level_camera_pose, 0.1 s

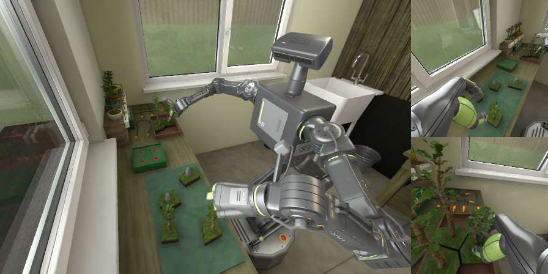R -228 644 1121, -47 88 4, 2 -4 100, 8, tips 15 32 125, 24 56 126, 7 56 124, -10 43 56, -22 42 51. L 72 414 309, 4 88 47, 99 3 -15, 27, tips 15 -26 124, 24 -67 125, 6 -68 125, -10 -40 66, -21 -39 60. Base. Camera 707, 2 58 82, 100 -3 0
R443661530453588504502496600008t500500500i500500500m500500500r500500500l500500500 L518604327504588547599503485027t500500500i500500500m500500500r500500500l500500500 B500500500

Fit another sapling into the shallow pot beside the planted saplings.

R445660530453588504502496600028t500491500i500515499m500511501r501498502l501498502 Lt501500500i500499500r500500499
